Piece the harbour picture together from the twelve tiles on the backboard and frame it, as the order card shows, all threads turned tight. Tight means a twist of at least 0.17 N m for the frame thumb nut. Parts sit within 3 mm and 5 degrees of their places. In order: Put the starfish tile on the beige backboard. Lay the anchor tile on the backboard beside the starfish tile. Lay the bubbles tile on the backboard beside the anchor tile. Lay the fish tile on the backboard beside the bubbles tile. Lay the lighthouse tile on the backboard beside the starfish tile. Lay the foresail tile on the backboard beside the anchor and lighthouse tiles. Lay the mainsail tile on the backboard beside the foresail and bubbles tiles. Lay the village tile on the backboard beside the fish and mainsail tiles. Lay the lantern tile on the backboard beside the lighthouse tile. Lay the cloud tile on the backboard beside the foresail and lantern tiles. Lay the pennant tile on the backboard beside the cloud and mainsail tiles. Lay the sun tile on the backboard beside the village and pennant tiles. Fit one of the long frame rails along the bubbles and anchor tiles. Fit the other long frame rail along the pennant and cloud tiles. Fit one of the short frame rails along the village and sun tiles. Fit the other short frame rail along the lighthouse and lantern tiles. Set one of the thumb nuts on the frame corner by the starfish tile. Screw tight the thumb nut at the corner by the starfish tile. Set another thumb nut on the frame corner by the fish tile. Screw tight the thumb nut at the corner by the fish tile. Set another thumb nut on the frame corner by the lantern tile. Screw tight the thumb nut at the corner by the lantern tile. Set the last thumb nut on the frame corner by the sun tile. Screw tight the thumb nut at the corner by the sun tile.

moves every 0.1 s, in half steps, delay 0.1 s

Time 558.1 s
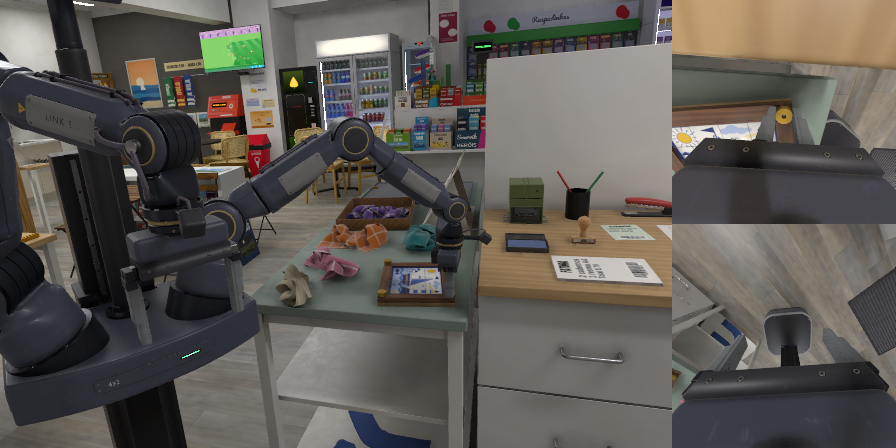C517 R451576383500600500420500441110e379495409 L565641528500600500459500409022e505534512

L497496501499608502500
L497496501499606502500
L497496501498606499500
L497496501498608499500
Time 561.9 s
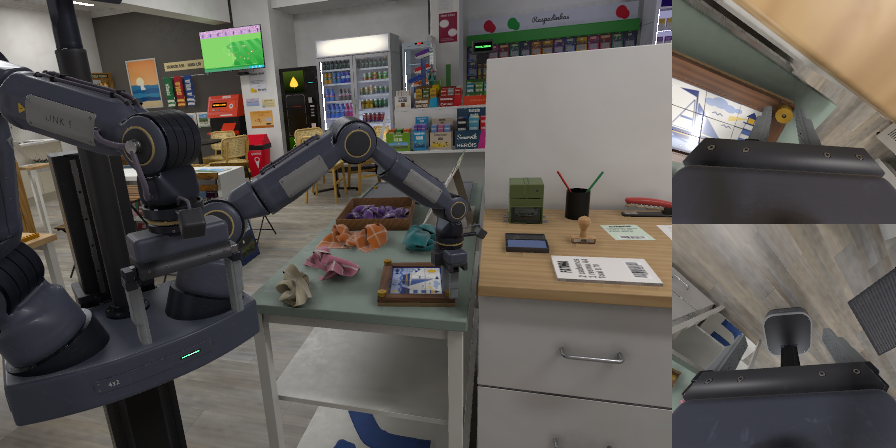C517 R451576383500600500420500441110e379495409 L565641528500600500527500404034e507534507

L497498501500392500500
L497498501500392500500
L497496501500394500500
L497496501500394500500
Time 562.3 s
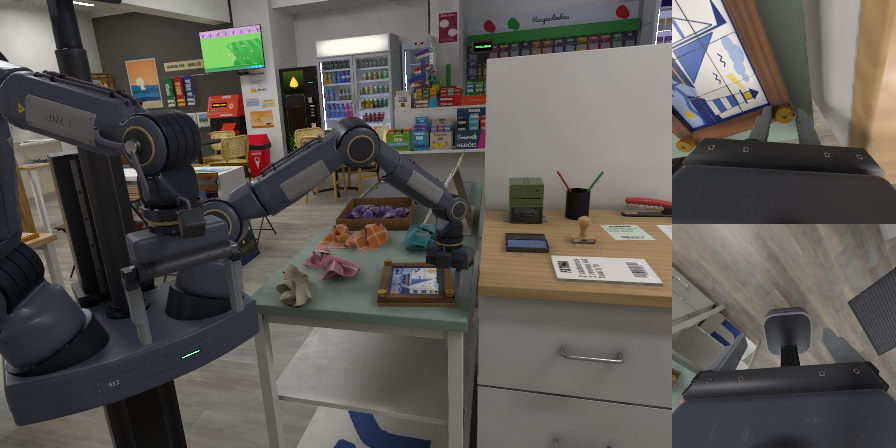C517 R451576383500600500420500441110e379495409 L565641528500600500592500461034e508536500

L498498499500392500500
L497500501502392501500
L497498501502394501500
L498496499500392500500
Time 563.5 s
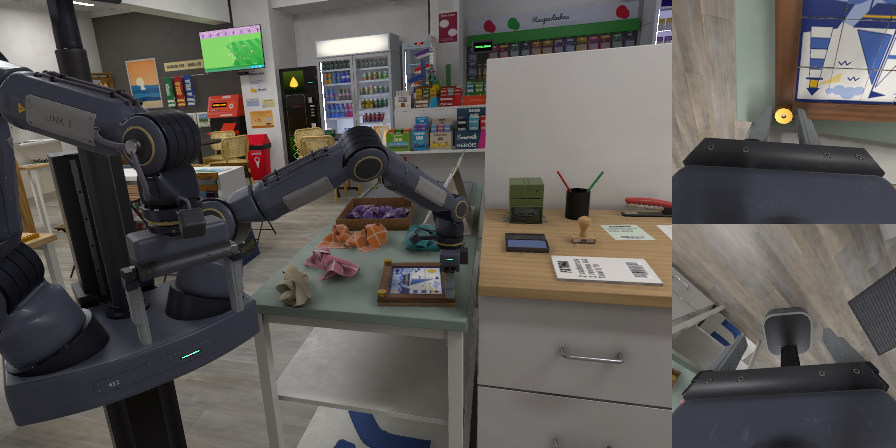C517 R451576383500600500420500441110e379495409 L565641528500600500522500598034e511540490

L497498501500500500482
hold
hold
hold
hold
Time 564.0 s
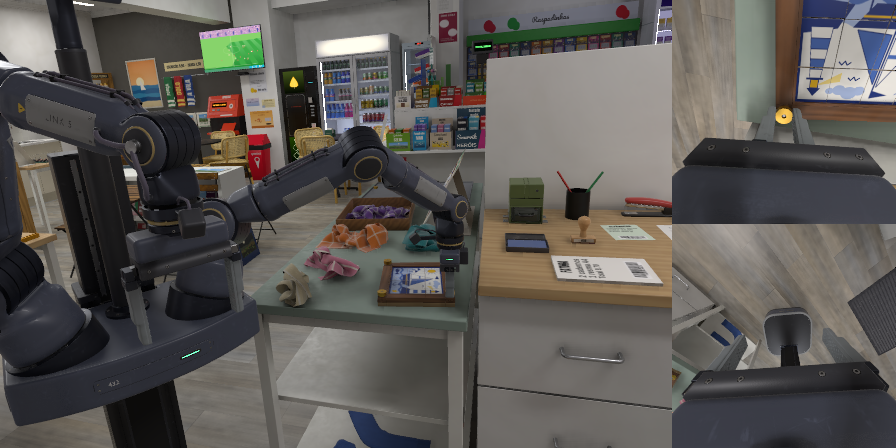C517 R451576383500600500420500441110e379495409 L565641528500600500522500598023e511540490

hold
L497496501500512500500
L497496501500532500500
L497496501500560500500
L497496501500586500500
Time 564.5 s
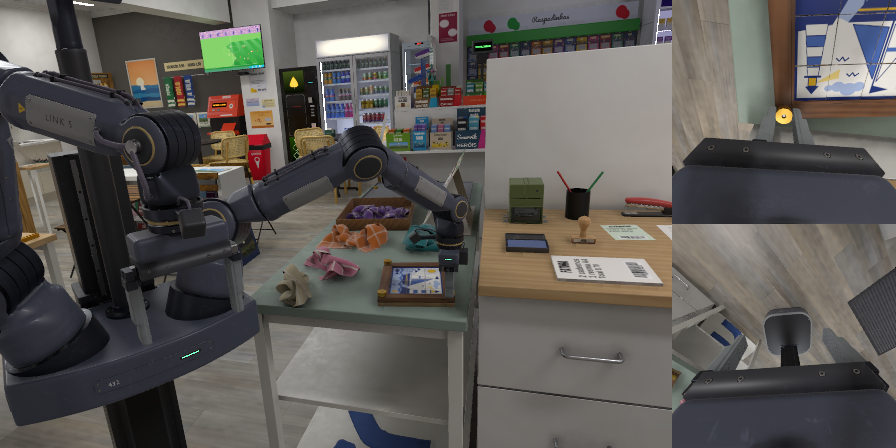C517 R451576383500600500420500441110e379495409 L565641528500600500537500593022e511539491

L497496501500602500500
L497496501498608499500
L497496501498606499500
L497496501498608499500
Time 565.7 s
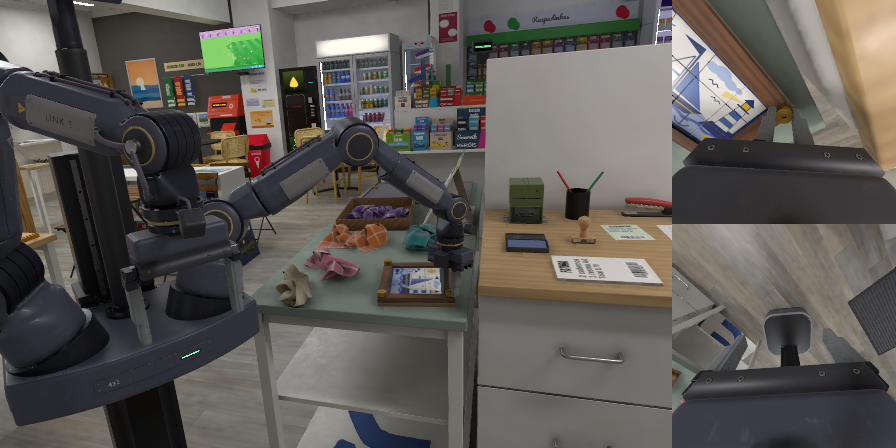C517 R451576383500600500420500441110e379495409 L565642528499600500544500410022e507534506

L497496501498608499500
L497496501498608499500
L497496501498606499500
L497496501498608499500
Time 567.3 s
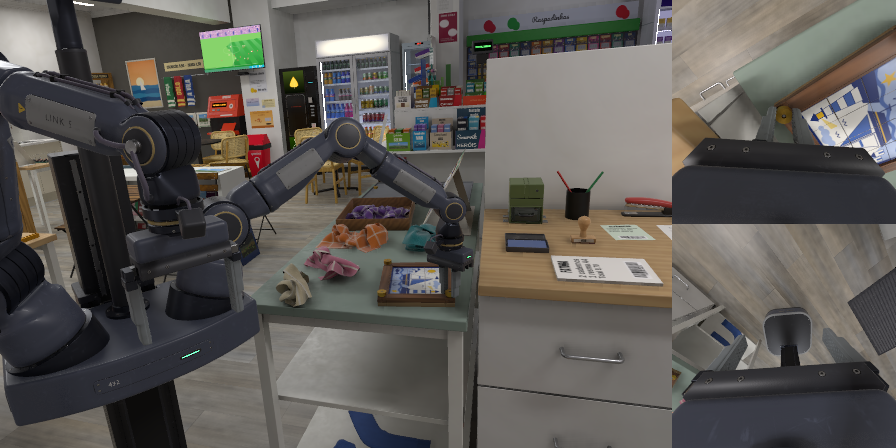C517 R451576383500600500420500441110e379495409 L565642528500600500438500579022e501536524

hold
hold
L497496501500500500512
hold
hold
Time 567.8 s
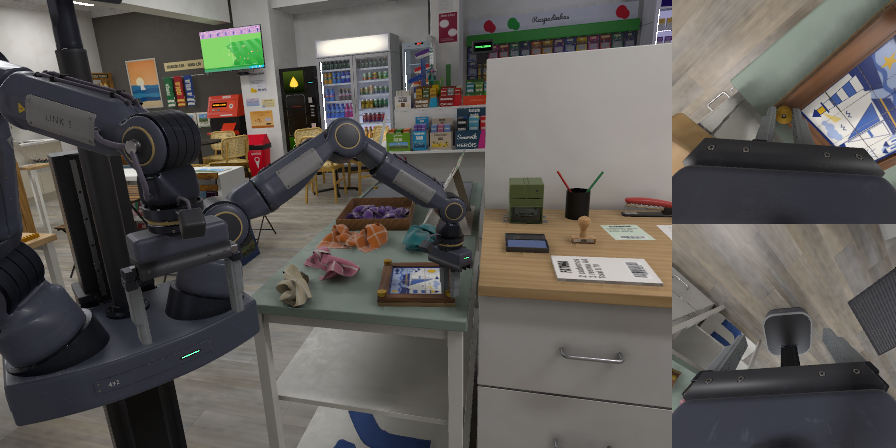C517 R451576383500600500420500441110e379495409 L565642528500600500447500585022e501537525

hold
L497498501500496500500
L497498501500478500500
L498498499500454500500
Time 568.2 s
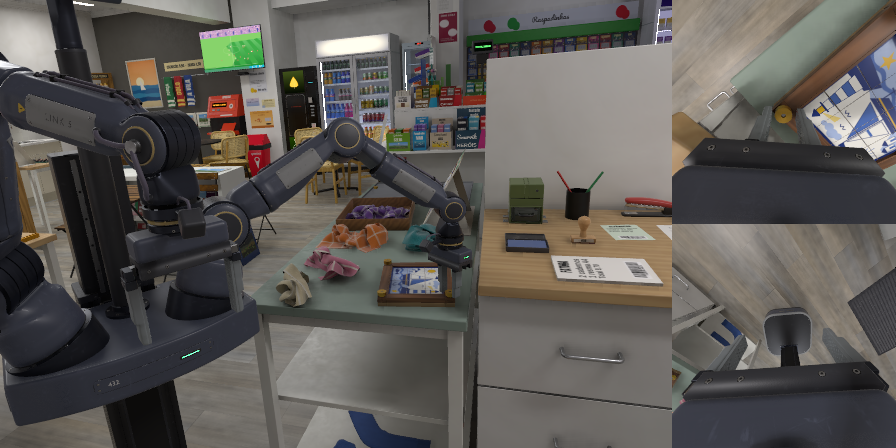C517 R451576383500600500420500441110e380495409 L565641528499600500444500583034e501536524

L498496499500428500500
L497496501500406500500
L497498501501396498500
L497498501501392498500
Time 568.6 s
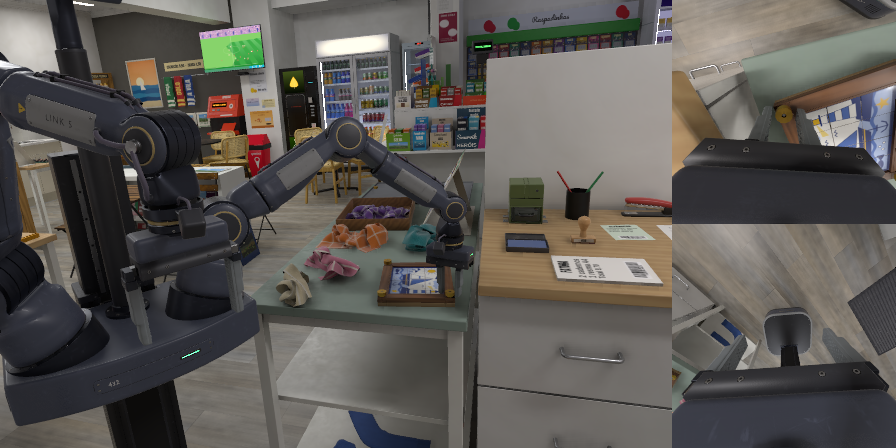C517 R451576383500600500420500441110e380495409 L565641528499600500413500549034e502536522

L498498499500392500500
L497498501500394500500
L497498501500392500500
L497498501500394500500
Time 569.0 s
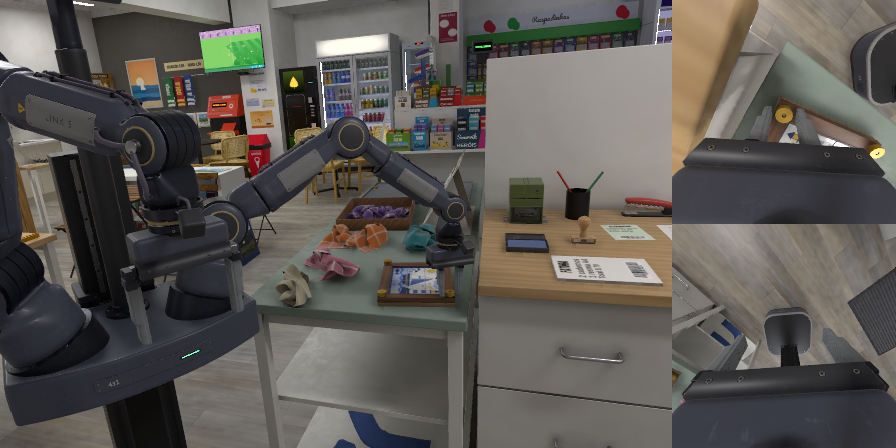C517 R451576383500600500420500441110e380495409 L565641528500600500407500464034e504534516

L498498499500390500500
L497498501500392500500
L497498501500394500500
L496498499500392500500
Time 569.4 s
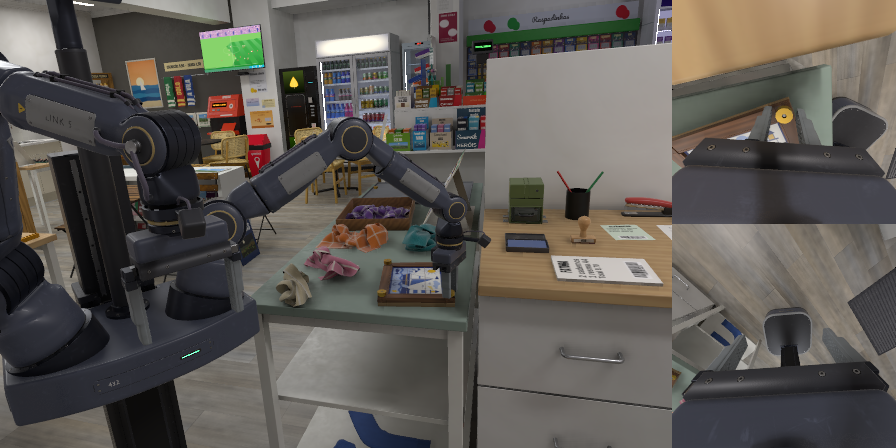C517 R451576383500600500420500441110e380495409 L565641528500600500452500413034e505534512

L497498501500394500500
L497496501500392500500
L497496501500394500500
L498498499500390500500
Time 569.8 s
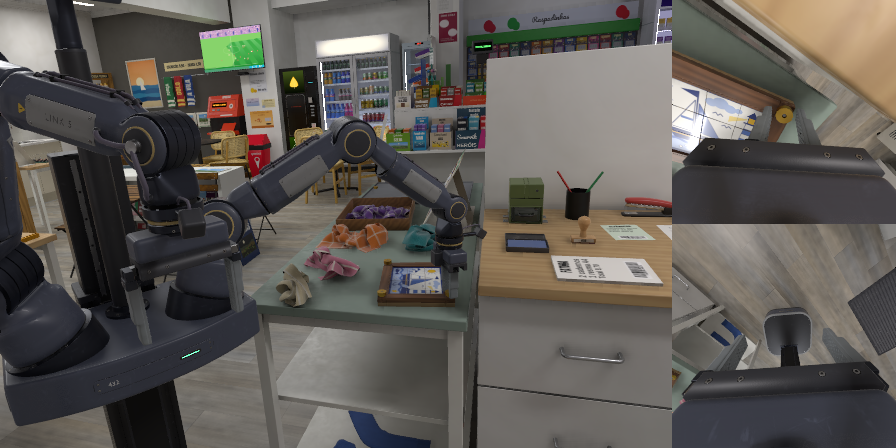C517 R451576383500600500420500441110e379495409 L565641528500600500527500404034e506534507

L497500501500392500500
L497498501500396500500
L497496501500414500500
L497496501500440500500
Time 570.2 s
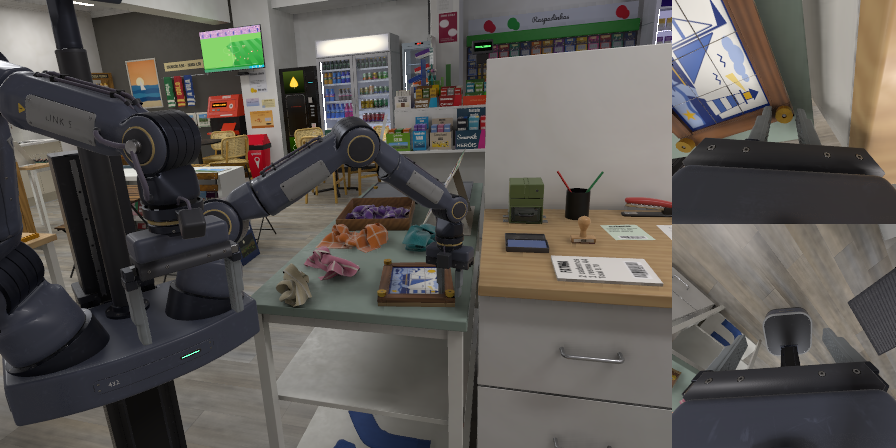C517 R451576383500600500420500441110e379495409 L565641528500600500591500458034e508535500

L497498501500468500500
L497498501500488500500
hold
hold
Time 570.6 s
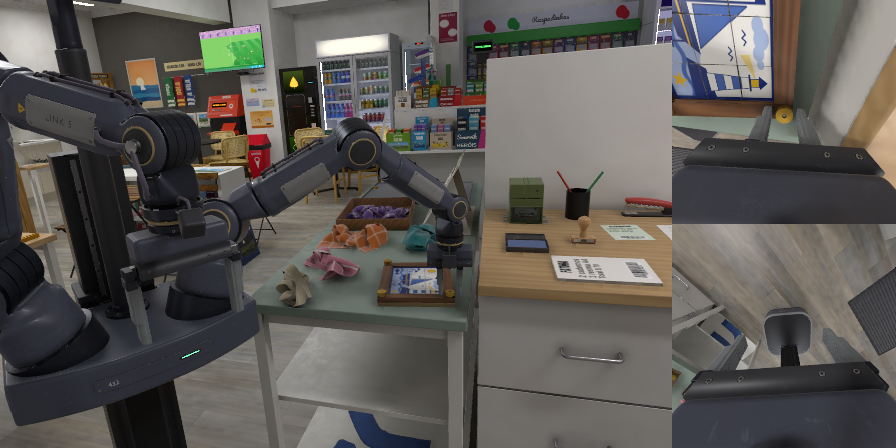C517 R451576383500600500420500441110e379495409 L565641528499600500598500478034e509536500

L498498499500500500479
hold
L497498501
hold
hold
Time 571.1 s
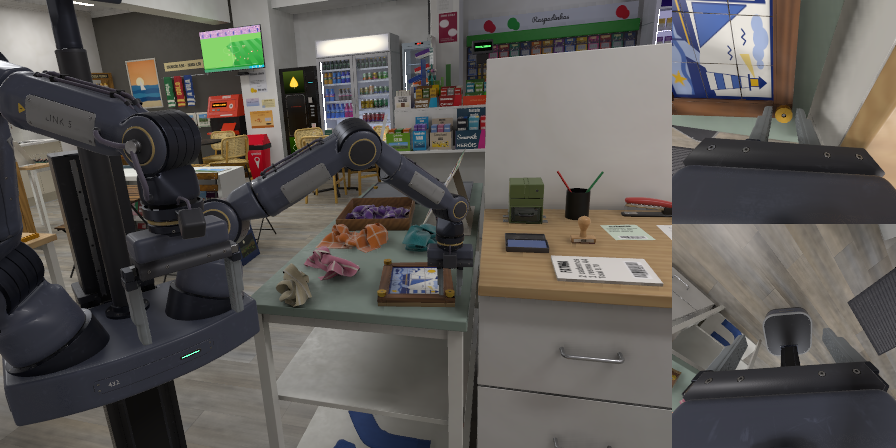C517 R451576383500600500420500441110e379495409 L565641528499600500598501478023e509536499

hold
L497498501498512499500
L497498501498532499500
L497498501500556500500
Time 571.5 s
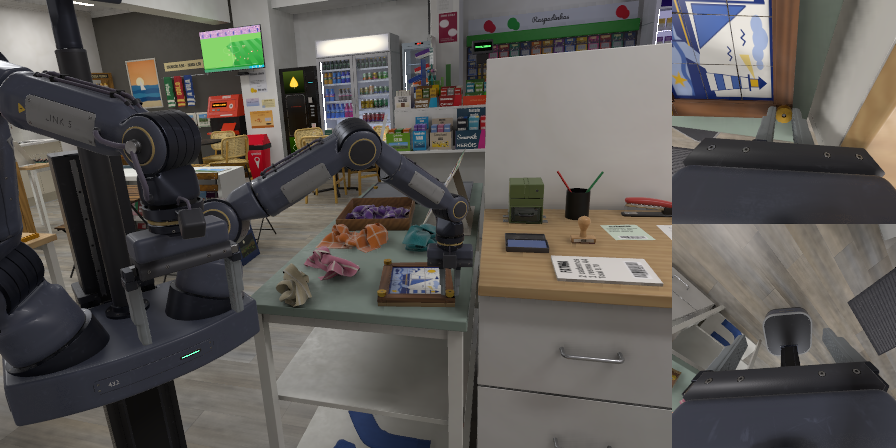C517 R451576383500600500420500441110e379495409 L565641528499600500597500475022e508536500

L497498501501580498500
L497498501501596498500
L497498501498602499500
L497498501498602499500
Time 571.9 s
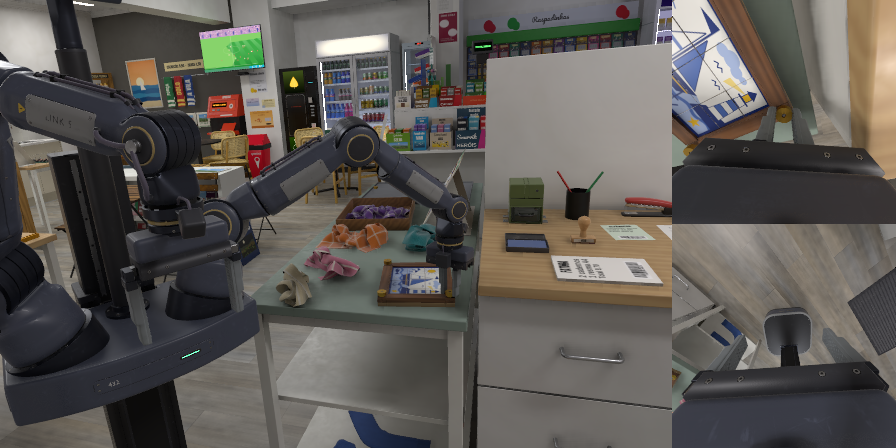C517 R451576383500600500420500441110e379495409 L565641528500600500571500430022e507535503

L497498501500600500500
L497498501500602500500
L497498501498602499500
L497498501498600499500
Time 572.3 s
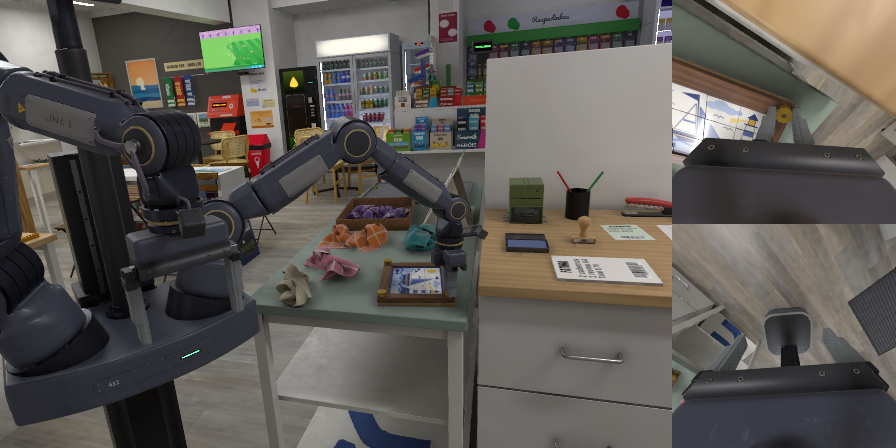C517 R451576383500600500420500441110e379495409 L565641528500600500504500400022e506534508

L497498501498602499500
L497498501500600500500
L497498501500602500500
L497498501498602499500
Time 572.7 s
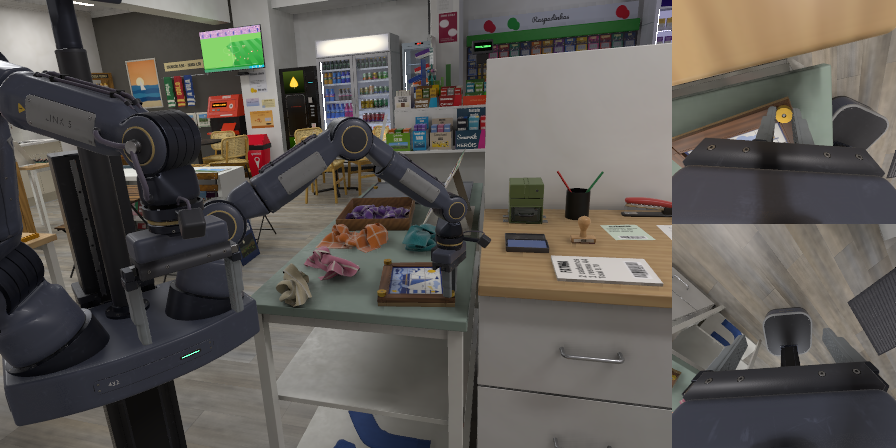C517 R451576383500600500420500441110e380495409 L565641528500600500429500430022e504534514

L497498501498600499500
L497498501500592500500
L497498501500570500500
L497498501500554500500
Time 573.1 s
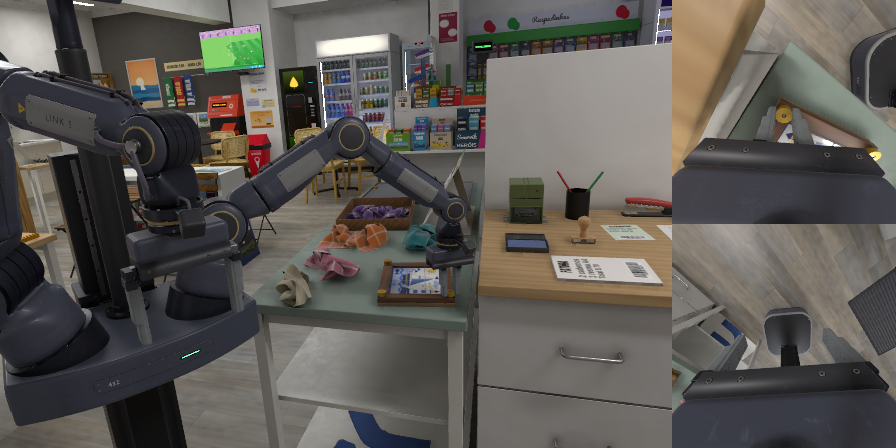C517 R451576383500600500420500441110e380495409 L565641528500600500400500491022e503535518

L497498501500544500500
L497498501500544500500
L497498501500542500500
L497496501500532500500
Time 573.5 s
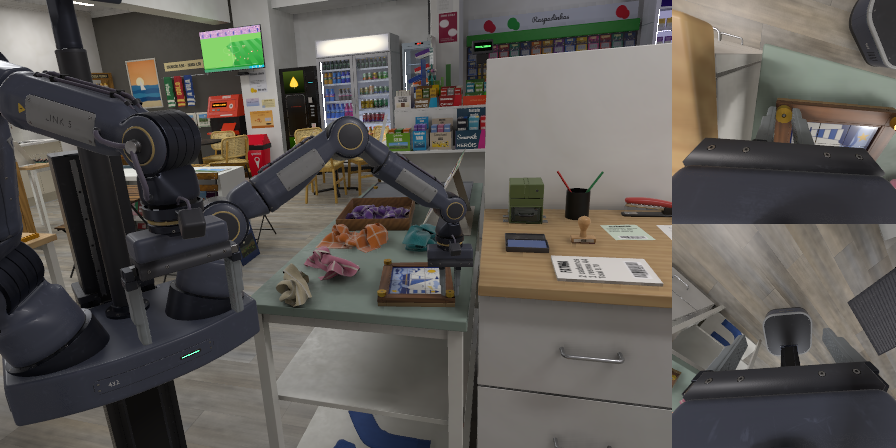C517 R451576383500600500420500441110e380495409 L565641528500600500402500520022e503535520

L497496501500516500500
hold
hold
L497496501500502500513
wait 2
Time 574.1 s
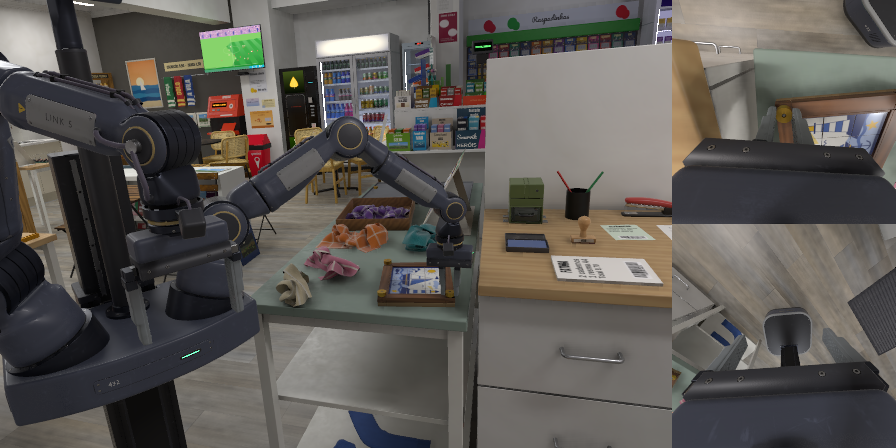C517 R451576383500600500420500441110e379495409 L565641528500600500406500533022e502535521

hold
L497498501
hold
hold
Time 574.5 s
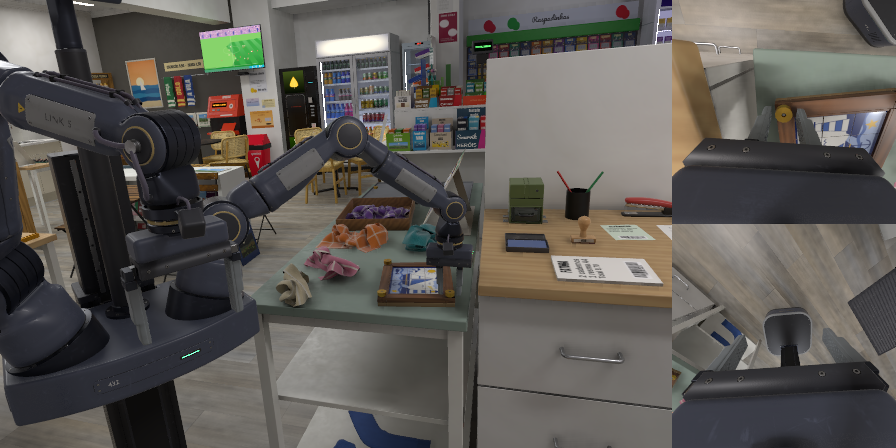C517 R450576383500600500420500441110e380495409 L565641528500600500406500534035e502535521

L497496501
L497494501
L497488501
L496482499
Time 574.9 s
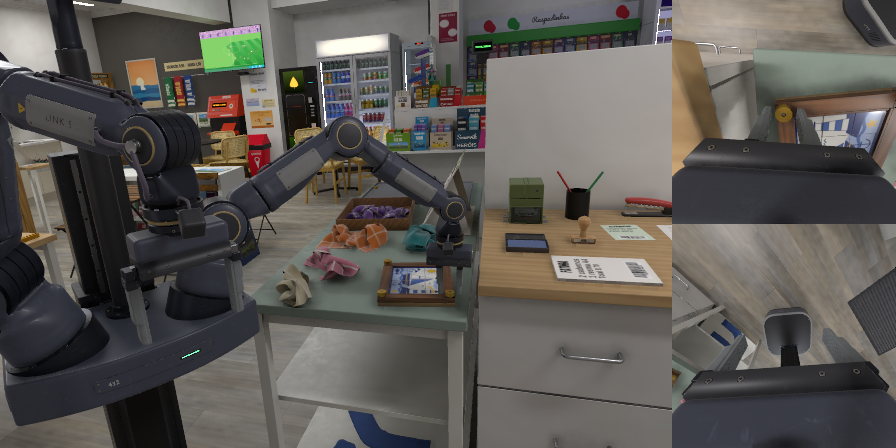C517 R451576383500600500420500441110e380495409 L565640528500600500406500534035e502535521

L493476500498496499500
L484472499500488500500
L466460501500470500500
L447448500500452500500
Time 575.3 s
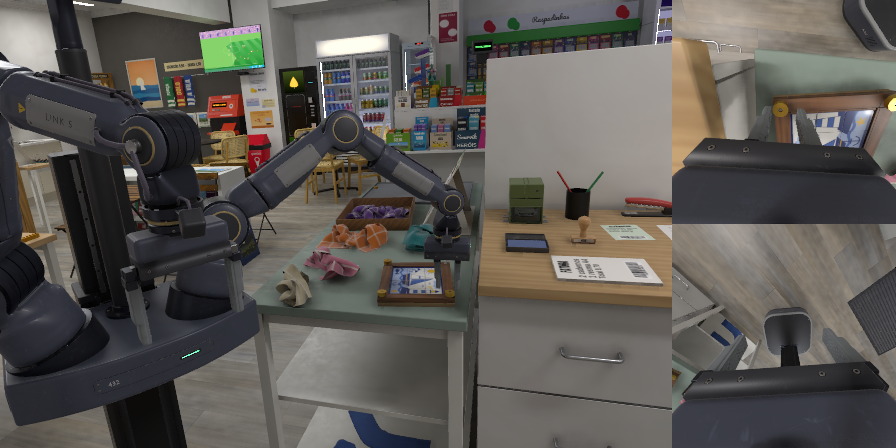C517 R451576383500600500420500441110e380495409 L561635528500600500403500524035e499529520

L431438502500436500500
L420434501500426500500
L427444501500432500500
L440456500499446502500
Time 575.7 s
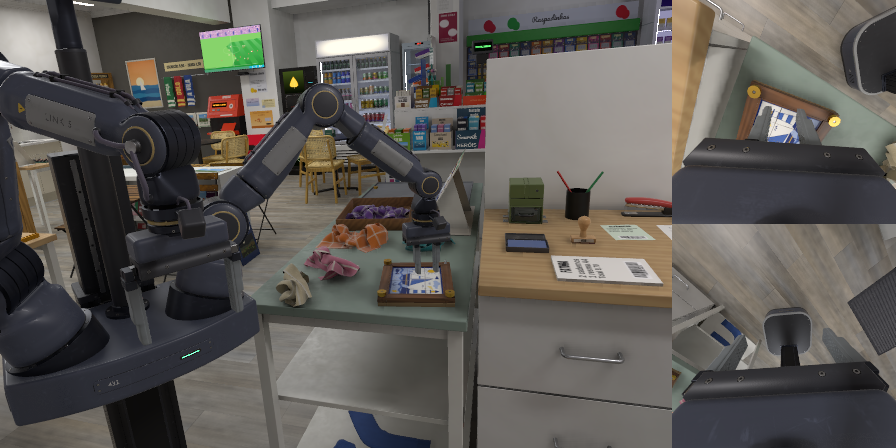C517 R450576383500600500420500441110e380495409 L548623528500600500402501481035e490516517

L461474500499464502500
L478486500500482500500
L490494500500494500500
hold
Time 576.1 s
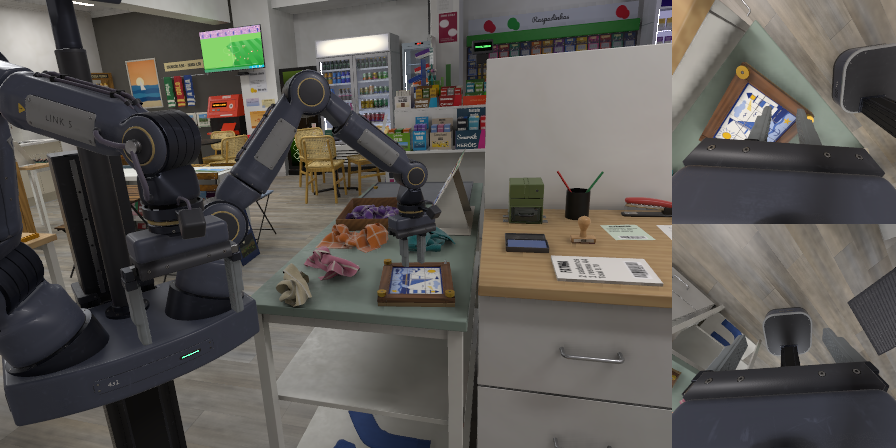C517 R451576383500600500420500441110e380495409 L542619528500600500409500460035e483509515

hold
L497498501500500500500
hold
B496500497
B488499491
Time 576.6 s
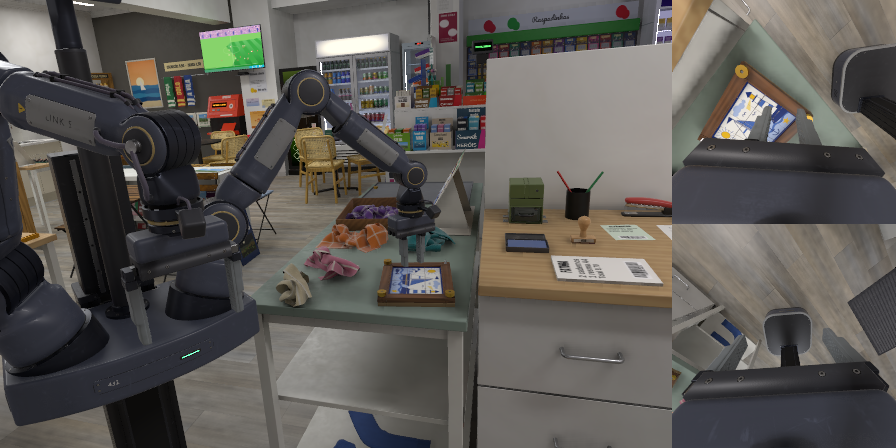C517 R450576383500600500420500441110e380495409 L541619528500600500409500459035e483509515

B479498484
L495496504 B471497479
B463497472
B456497467
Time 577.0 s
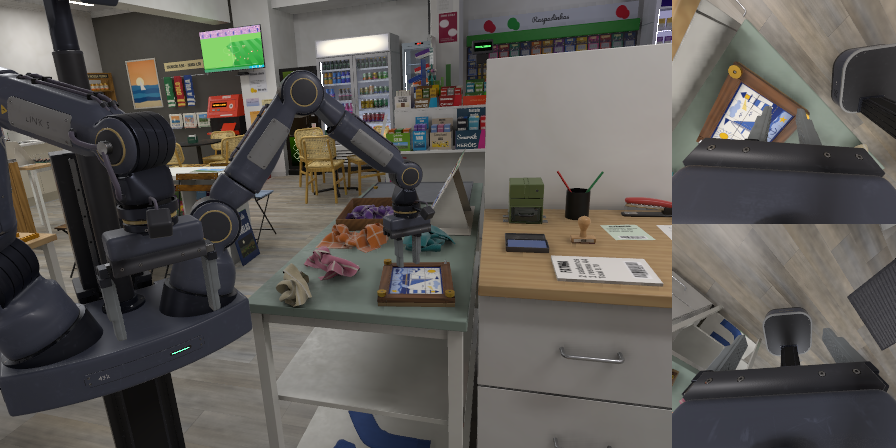C517 R439576387500600500417500445110e371495415 L538619528500600500407500464035e479509517

B450496462
B443496457
B439496454
B435496450
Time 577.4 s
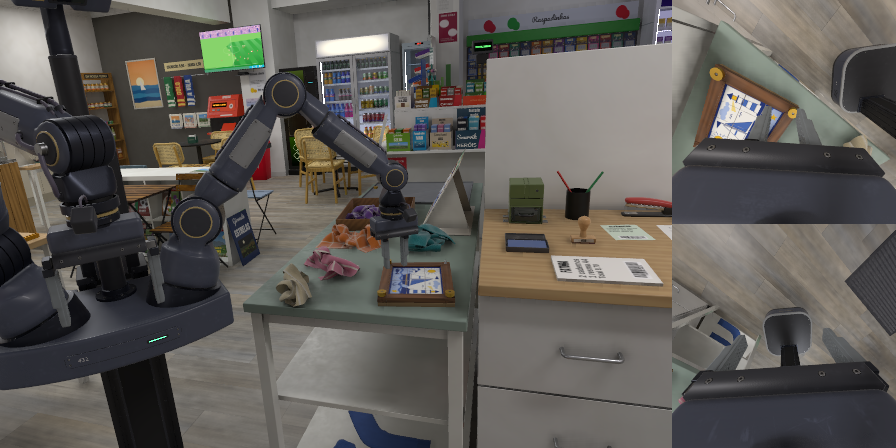C517 R411576401500600500410500456110e346495439 L528619526500600500403500477035e468509524

B432496448
B428496446
B428496446
B426496444
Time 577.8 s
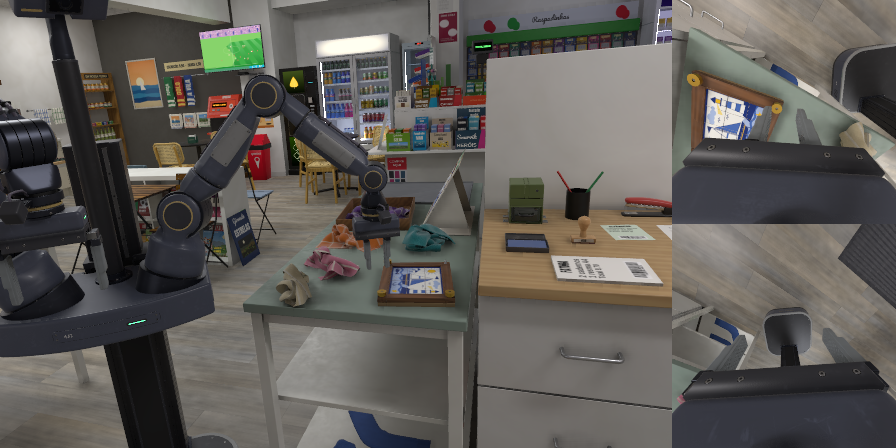C517 R382576421500600500404500471110e323495469 L516619527500600500400500493035e457509533

B428496445
B431496448
B434496450
B437496452
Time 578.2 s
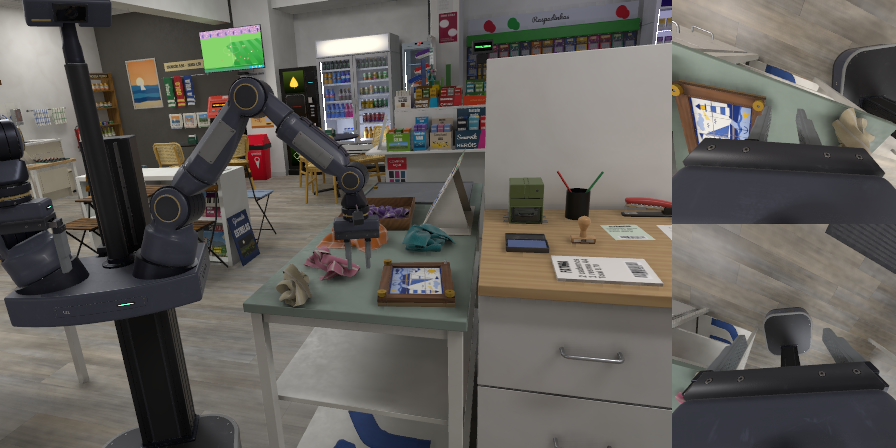C517 R358576442500600500401500485110e309495493 L506619528500600500400500506035e449509542

B443496457
B447496460
B454496465
B462497471
